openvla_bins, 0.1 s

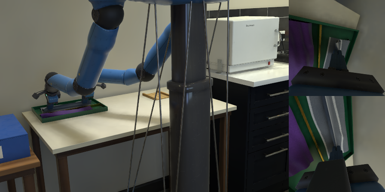R -344 27 1979, -28 63 73, -40 -76 51, 2. L -517 58 1888, -26 63 73, -41 -76 51, 2. Base. Camera 568, -4 -96 -26

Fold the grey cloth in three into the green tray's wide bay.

128 128 128 128 128 127 46 129 128 128 128 127 129 46 128 128 128
